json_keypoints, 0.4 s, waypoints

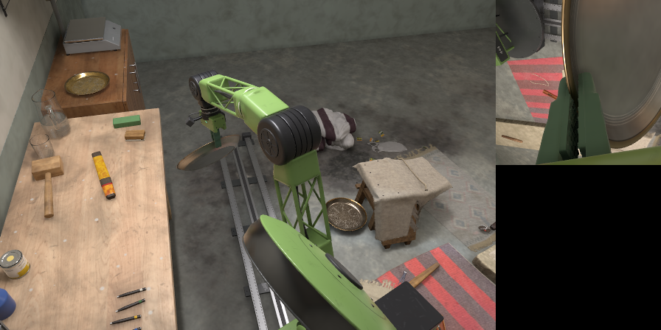R 715 7 1060, -25 0 -97, 97 1 -25, 4. Base. Camera -267 490 2013, 61 -38 -69, -53 -85 0
{"arm": {"points": [744.3, 7.9, 1176.4, 702.8, 7.3, 1063.1, 726.2, 7.6, 1057.2]}, "base": [0.0, 0.0, 0.000]}

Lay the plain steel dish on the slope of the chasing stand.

{"arm": {"points": [743.8, 8.3, 1177.9, 705.4, 7.6, 1063.8, 724.8, 7.9, 1059.0]}, "base": [68.6, -24.6, -0.242]}
